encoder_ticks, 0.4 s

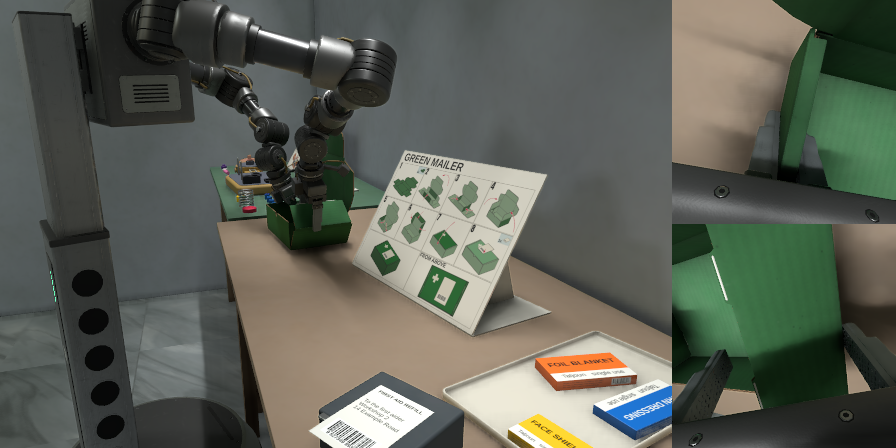R joints 75 38 -110 118 -46 -27 -10, 422 -153 873, 15 33 -93, -19 -91 -36, 98. L joints 75 11 -121 91 -46 -36 -27, 520 76 803, 38 -8 -92, -22 -98 0, 9. Torso joints 827. Base. Camera -248 -1273 1200, 54 80 -26, 83 -56 -2
2898,2482,800,3393,1529,1743,1934,98,2900,2169,675,3085,1525,1633,1738,9,827,0,0,2048

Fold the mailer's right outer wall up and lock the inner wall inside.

2888,2469,801,3426,1585,1660,1909,81,2890,2170,665,3086,1551,1606,1726,9,826,0,0,2048
